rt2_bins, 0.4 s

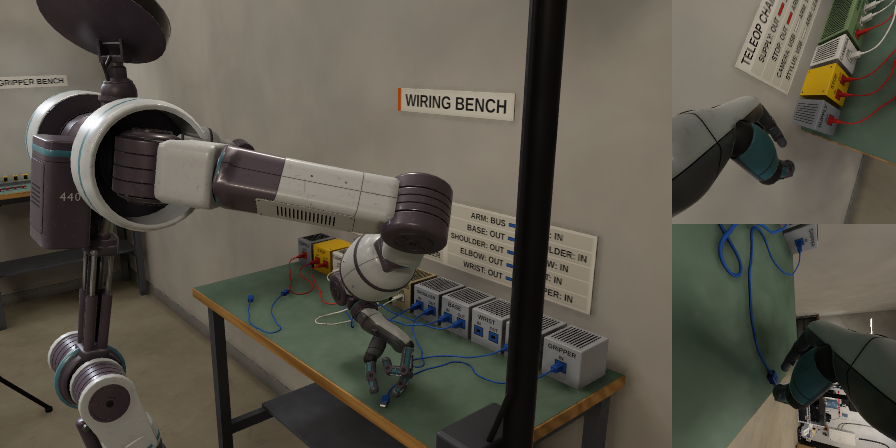R 428 -376 35, -57 -42 -70, 57 -82 2, 14, tips 22 34 153, 23 82 155, 9 54 93. L 758 581 203, 21 32 -92, -83 56 0, 14, tips 21 -34 153, 23 -83 155, 9 -54 93. Base. Camera -370 -1276 739, 58 77 -27, 80 -60 -2

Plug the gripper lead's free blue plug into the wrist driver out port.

0 129 128 126 128 128 128 228 128 129 128 128 126 128 128 128 128 128 128 128 128 128 128 225 128 128 128 128 128 128 128 128 128 128 128 128
